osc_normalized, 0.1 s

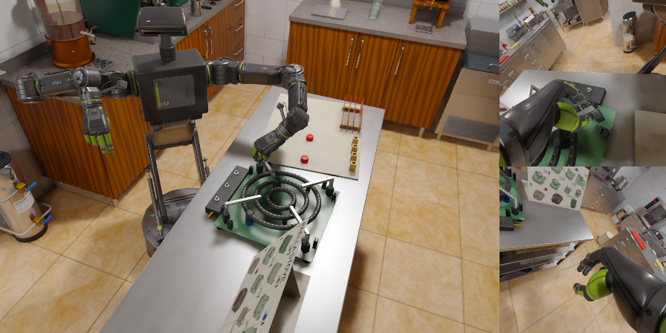R 441 -282 1167, 0 0 -100, 100 0 0, 24, tips 15 28 125, 23 66 125, 6 66 125, -10 40 66, -22 39 59. L 467 256 1014, -18 -2 -98, -4 100 -1, 9, tips 16 -34 125, 24 -58 125, 7 -57 126, -10 -43 56, -22 -42 50. Base. Camera 1520 -183 1948, -71 26 -65, 32 95 3

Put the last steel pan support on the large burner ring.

[0.000, 0.000, 0.000, 0.000, 0.000, 0.000, 0.50, 0.000, 0.000, 0.000, 0.000, 0.000, 0.000, 0.000, 0.000, 0.000, 0.000, 0.000, 0.000, 0.000, 0.000, 0.000, 0.000, 0.000, 0.000, 0.000, 0.000, 0.000, 0.65, -0.001, 0.019, 0.001, 0.000, -0.015, 0.000, 0.001, -0.016, 0.001, 0.000, 0.000, 0.000, 0.000, 0.000, 0.000, 0.000, 0.000, 0.000]
